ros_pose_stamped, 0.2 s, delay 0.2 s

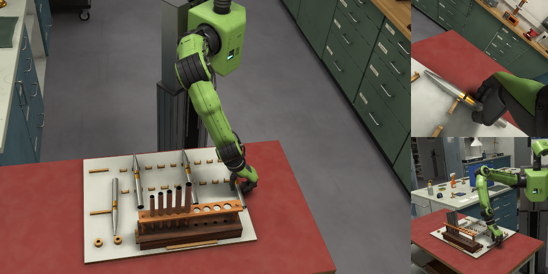R 449 -323 932, -13 -17 -98, 59 78 -21, 28, tips 15 25 124, 24 68 125, 6 68 125, -10 40 66. Base. Camera 1004 -1249 2167, -45 57 -68, 75 66 6
pose: {position: {x: 0.4492, y: -0.3231, z: 0.9318}, orientation: {x: -0.318, y: -0.942, z: 0.100, w: 0.034}}
gripper: {position: 0.0278}
thumb: {thumb_x: 0.0146, thumb_y: 0.0252, thumb_z: 0.1239}
index: {index_x: 0.0240, index_y: 0.0680, index_z: 0.1253}
middle: {middle_x: 0.0060, middle_y: 0.0681, middle_z: 0.1253}
ring: {ring_x: -0.0104, ring_y: 0.0404, ring_z: 0.0658}
base: {forward: 0.0000, left: 0.0000, turn_left: 0.000}

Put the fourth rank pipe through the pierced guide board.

pose: {position: {x: 0.4493, y: -0.3227, z: 0.9315}, orientation: {x: -0.318, y: -0.942, z: 0.099, w: 0.034}}
gripper: {position: 0.0210}
thumb: {thumb_x: 0.0146, thumb_y: 0.0287, thumb_z: 0.1239}
index: {index_x: 0.0240, index_y: 0.0635, index_z: 0.1253}
middle: {middle_x: 0.0060, middle_y: 0.0636, middle_z: 0.1253}
ring: {ring_x: -0.0104, ring_y: 0.0405, ring_z: 0.0658}
base: {forward: -0.0001, left: 0.0000, turn_left: 0.000}
